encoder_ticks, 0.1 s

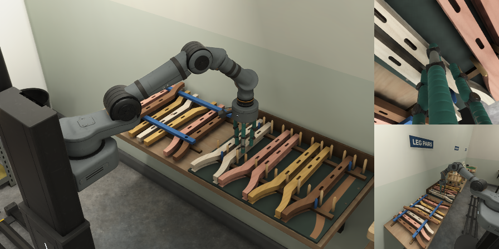R joints 20 4 62 72 -14 54 -40, 628 -242 54, 0 1 -100, 3 -100 -1, 50. Torso joints 784. Base. Camera -539 -1075 1159, 59 57 -57, 67 -74 -5
2280,2090,2751,2869,1888,2663,1589,50,784,0,0,2048

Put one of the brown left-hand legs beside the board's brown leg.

2269,2083,2674,2896,1867,2729,1589,58,784,0,0,2048
